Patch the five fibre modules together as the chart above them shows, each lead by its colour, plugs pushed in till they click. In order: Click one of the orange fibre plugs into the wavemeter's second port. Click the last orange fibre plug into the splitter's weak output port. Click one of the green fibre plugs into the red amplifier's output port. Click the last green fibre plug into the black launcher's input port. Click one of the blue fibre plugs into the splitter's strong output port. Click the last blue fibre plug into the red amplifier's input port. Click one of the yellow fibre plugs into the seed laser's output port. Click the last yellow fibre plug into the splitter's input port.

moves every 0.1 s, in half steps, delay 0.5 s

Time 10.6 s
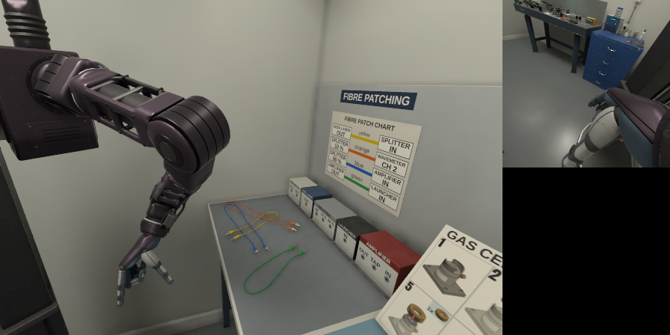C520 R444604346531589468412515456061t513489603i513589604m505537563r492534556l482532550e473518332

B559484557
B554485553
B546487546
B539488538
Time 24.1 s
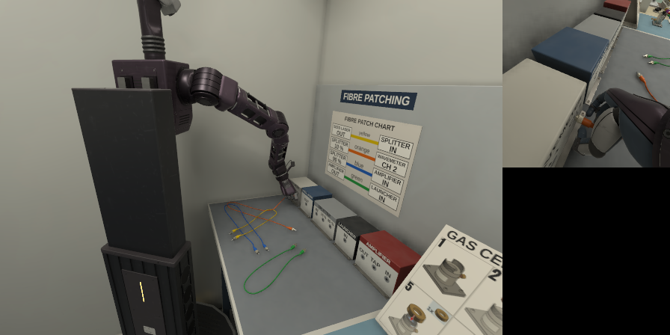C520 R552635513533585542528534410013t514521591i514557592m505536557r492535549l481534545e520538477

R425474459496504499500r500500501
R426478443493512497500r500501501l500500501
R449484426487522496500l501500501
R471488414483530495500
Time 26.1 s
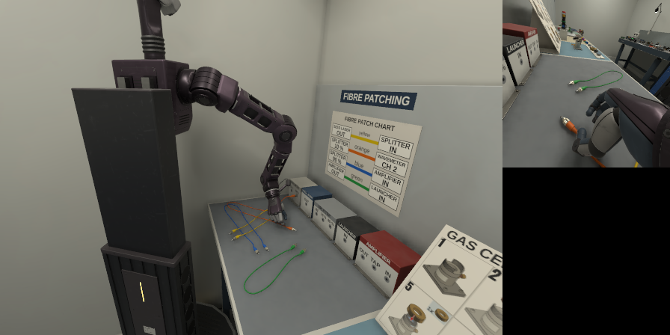C520 R534638458546588487474500403014t515521591i514558592m505537562r492534555l482533550e526540463

R498498502
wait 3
R513512495500506500500
R527524493500512500500
R527528491500512500500
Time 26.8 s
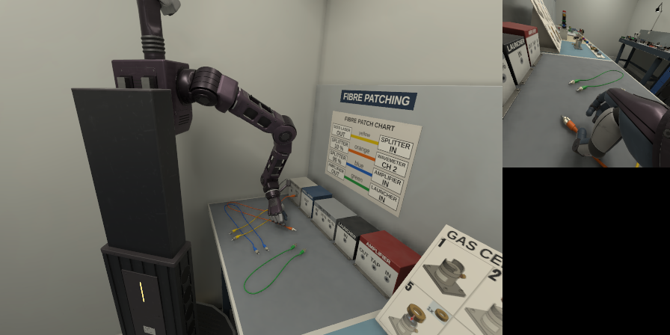C520 R534638458546588488474500403014t515521591i514558592m505537562r492534555l482533550e525540463

R517524493500508500500
R507522495
R502522498
R500514498
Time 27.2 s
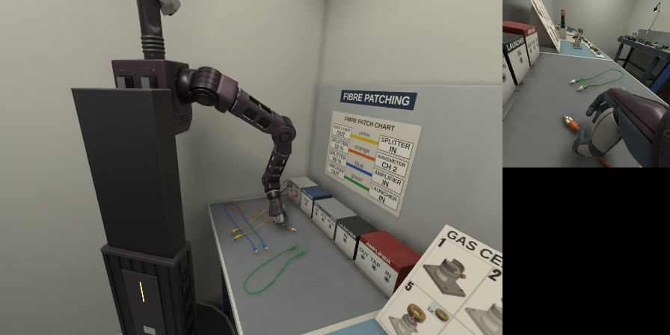C520 R536639458546588486471500404014t515521591i514558592m505537562r492534555l482533550e525541463

hold
Rt499505500i500496500
hold
Ri500496500
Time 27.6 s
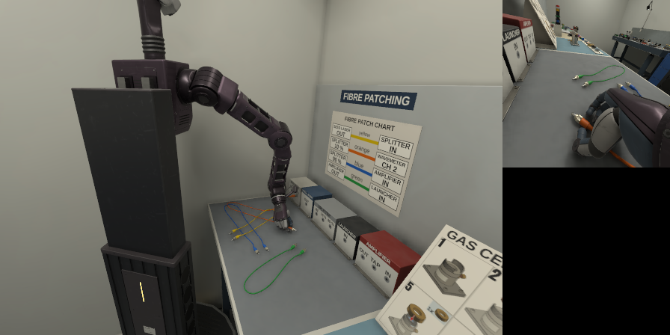C520 R540645456545588484466500406014t515521591i514558592m505537562r492534555l482533550e522546463

R498502500i500496501
Ri500496501
Rt499497501i500496501
Ri500496500
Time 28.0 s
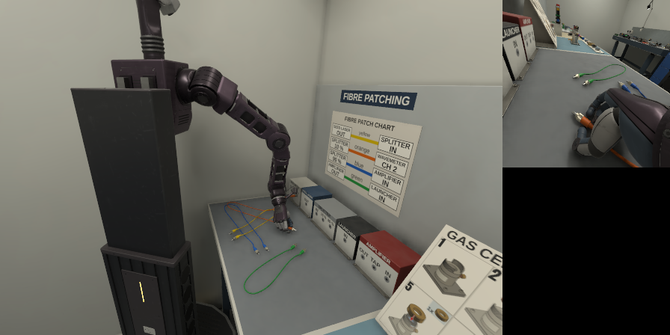C520 R540646456545588484467500406011t515522590i515555591m505537562r492534555l482533550e521547464

Ri500496500
Ri500496500
Ri500496501
Rt499499500i500500501
Rt499503499i500499499
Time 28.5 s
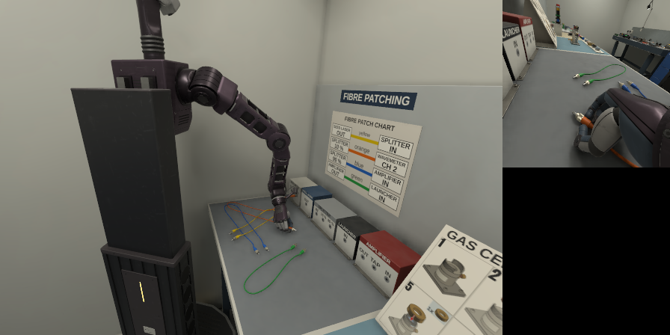C520 R540646456545588484466500406006t515525590i515550591m505537562r492534555l482533550e521547464

Rt500507498i501496497m500500497r500500497l500500498
Rt500508497i501493496
Rt500506498l500500498
Rt500507498i501492497m500500497r500500498l500500498
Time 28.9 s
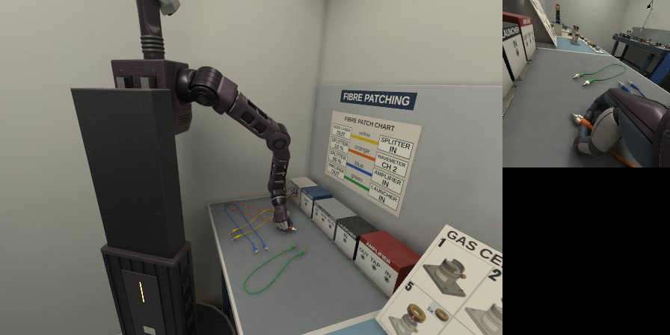C520 R540646456545588484466500406005t515524590i516546591m505537562r492534555l482533550e521547463

Rr500500498
Rm500500497r500500498l500500498
hold
R498498500m500500497r500500498l500501498
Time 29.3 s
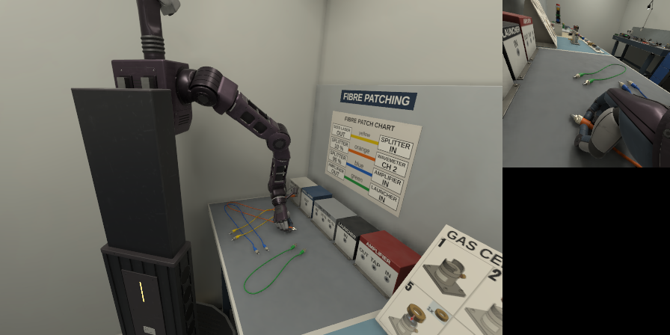C520 R540646456545588484467500406002t515526589i516546590m505537560r492534553l482533548e521547464

R498478500
R500454500t501507497m500500498r500500498l500501498
R504440497504492499500t501505498i501495497m500501498r500501498e542440486
R507444493508484498500t501504499l500501499
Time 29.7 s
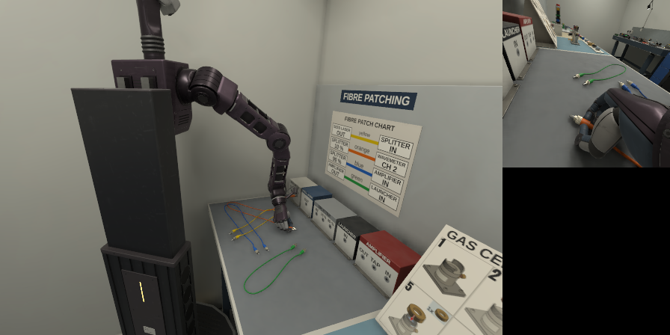C520 R540646456545588484467500406002t515527590i516545591m506537556r492534551l482533546e521547464

R512460490513476495500t501503499i501496498
R518480486518470497500t501502499m500500501r499501500
R518490486518468497500l500499501
R520494488518466499500m500500502r500501501e517480450
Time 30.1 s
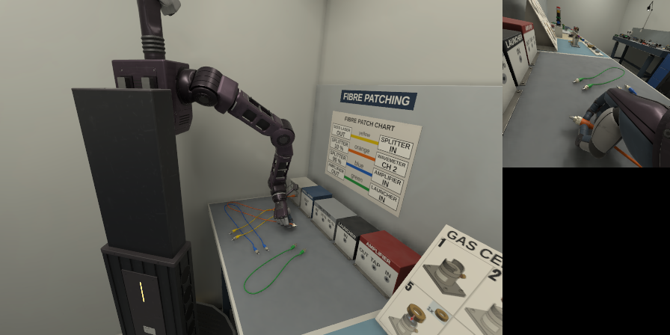C520 R540640456545588484467500406002t514527590i516545592m506537554r492534549l482535543e524543462

R520496488520466498500
R520498486520466500500t500503499
R518500488519466503500
R522502490519468503500e507486452
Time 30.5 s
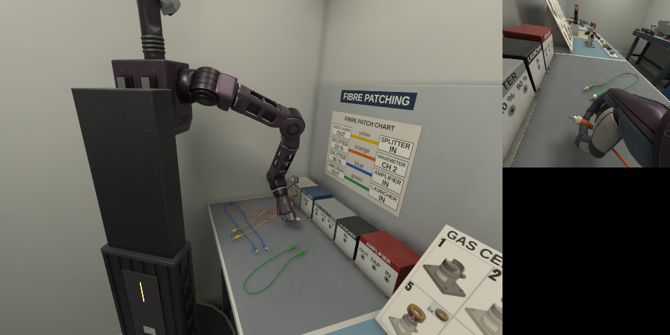C520 R544633455548588502485511402003t515526590i516545592m506538553r492535548l482535543e531533457

R536506495515472501500t501503499
R551510498510480500500
R556512508506488501500
R551510511t501504498i501495497
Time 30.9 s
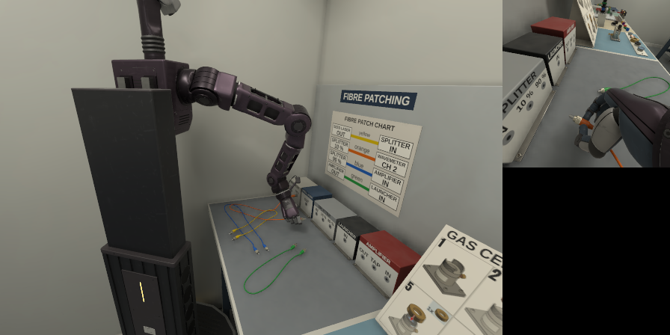C520 R547632453546586523506523403003t515526590i516545592m506538555r492536548l482534544e534529447

R530506508t501505498m500500499r500500499
Rt501504498l500501499
Rt500503499i500496498l501500500
hold
